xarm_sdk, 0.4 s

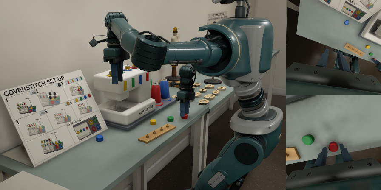R 300 -128 29, 1 0 -100, 0 -100 0, 41. L 356 355 300, 0 -1 -100, 16 -99 1, 30. Base. Camera -335 1295 599, 50 -81 -30, -85 -53 0
right.set_servo_cartesian([300.1, -127.6, 28.7, -179.9, -0.8, -0.1])
right.set_gripper_position(315)
left.set_servo_cartesian([356.4, 355.5, 299.5, 179.6, 0.3, 9.3])
left.set_gripper_position(230)
base.move(0.0, 0.0, 0.0)

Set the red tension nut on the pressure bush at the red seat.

right.set_servo_cartesian([299.9, -127.8, 17.2, -179.9, -0.8, 0.0])
base.move(0.0, 0.1, 0.0)
